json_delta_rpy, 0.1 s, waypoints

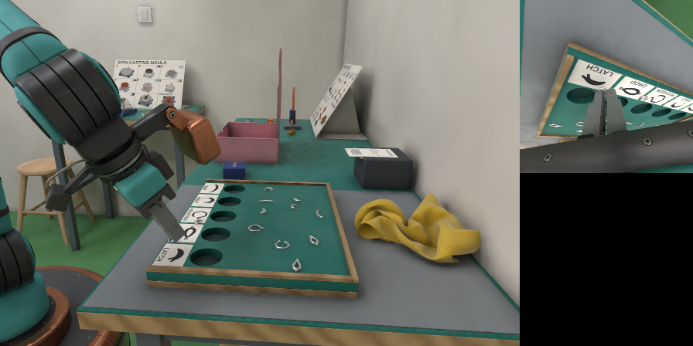R 573 -13 60, 23 42 -88, -87 49 0, 4. Camera 870 -389 303, -37 87 -32, 92 40 1

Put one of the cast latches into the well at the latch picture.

{"arm": {"position": {"x": 28.4, "y": -0.3, "z": 0.6}, "rotation": {"roll": -0.1, "pitch": -0.1, "yaw": 0.1}, "grip": 0.06}}
